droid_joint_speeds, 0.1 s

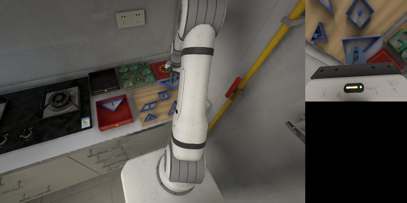R joints 22 34 104 0 42 22, 549 -202 73, 0 0 -100, 69 72 0, 12. Torso joints 485. Base. Camera -6 125 688, 57 -19 -80, -32 -95 0

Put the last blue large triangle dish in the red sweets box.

[-0.33, -0.24, 0.28, 0.00, -0.04, -0.25, 0.93, 0.000, 0.000, 0.000, 0.00]
